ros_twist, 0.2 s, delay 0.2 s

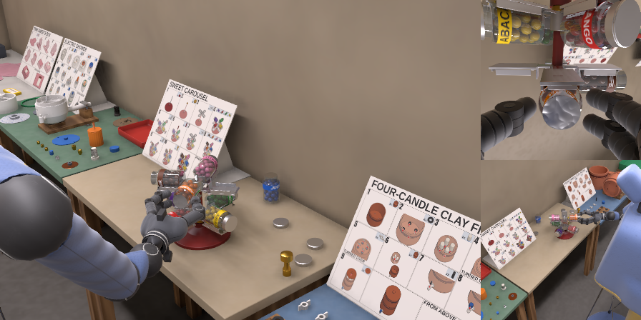R 617 -351 174, 73 69 2, -69 73 1, 52, tips 0 -38 176, 15 37 179, -15 36 178. Base. Camera -6 -1582 899, 50 76 -41, 82 -57 -5

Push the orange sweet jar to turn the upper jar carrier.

twist: {linear: {x: -0.058, y: 0.046, z: -0.003}, angular: {x: -0.10, y: 0.06, z: -0.20}}
gripper: {position: 0.052}
thumb: {thumb_x: 0.000, thumb_y: 0.000, thumb_z: 0.000}
index: {index_x: 0.000, index_y: 0.000, index_z: 0.000}
middle: {middle_x: 0.000, middle_y: 0.000, middle_z: 0.000}
cmd_vel: {linear: {x: 0.000, y: 0.000}, angular: {z: 0.00}}
